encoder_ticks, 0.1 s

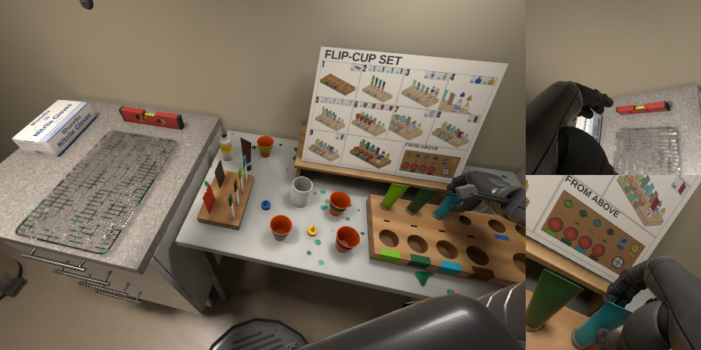R joints 90 125 -116 125 27 -38 70, 247 -575 117, 17 -9 -98, 79 -58 19, 24, tips 15 27 124, 24 67 126, 7 66 125, -10 40 60, -22 40 55. L joints 106 12 -54 61 56 -105 38, 581 91 514, 0 0 -100, -100 0 0, 96, tips 15 12 123, 21 -106 124, 4 -106 125, -13 -107 122, -28 -104 102. Torso joints 349. Base. Head -17 50. Camera 68 -25 616, 61 -19 -77, -29 -96 0
3076,3466,732,3468,2354,1619,2849,24,15,27,124,24,67,126,7,66,125,-10,40,60,-22,40,55,3257,2187,1433,2743,2682,858,2477,96,15,12,123,21,-106,124,4,-106,125,-13,-107,122,-28,-104,102,349,0,0,2048,1854,2616

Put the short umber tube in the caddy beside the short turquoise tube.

3066,3468,750,3473,2368,1616,2842,23,15,28,125,24,66,125,6,66,125,-10,40,63,-22,40,58,3257,2187,1433,2743,2682,858,2477,96,15,12,123,21,-106,124,4,-106,125,-13,-107,122,-28,-104,102,349,0,0,2048,1854,2615
